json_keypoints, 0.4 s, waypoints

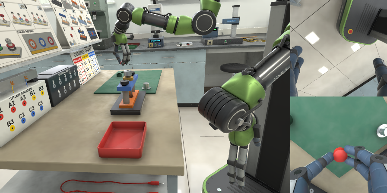R 432 -573 929, 0 4 -100, -18 98 3, 17, tips 0 -16 144, 12 18 147, -12 17 146. L 418 115 741, -30 7 -95, -94 -19 28, 126, tips 0 75 145, 12 -74 147, -12 -74 147. Base. Camera 884 341 1114, -50 -79 -36, -83 55 -5
{"right": {"points": [431.9, -577.4, 1048.8, 435.0, -591.1, 928.2, 428.2, -555.3, 929.5], "thumb": [0.0, -16.0, 144.4], "index": [11.5, 18.2, 146.6], "middle": [-11.5, 17.0, 146.2]}, "left": {"points": [453.7, 106.5, 854.9, 349.3, 101.0, 761.0, 486.7, 129.1, 720.2], "thumb": [0.0, 75.2, 145.4], "index": [11.5, -74.1, 146.5], "middle": [-11.5, -74.1, 146.5]}, "base": [0.0, 0.0, 0.000]}

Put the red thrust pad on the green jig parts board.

{"right": {"points": [370.6, -717.5, 1010.7, 371.8, -725.4, 890.5, 367.5, -703.5, 891.1], "thumb": [0.0, -5.2, 140.0], "index": [11.5, 7.3, 142.8], "middle": [-11.5, 8.0, 143.3]}, "left": {"points": [453.8, 106.7, 854.8, 349.3, 101.2, 761.1, 486.7, 129.2, 720.1]}, "base": [0.0, 0.1, 0.000]}
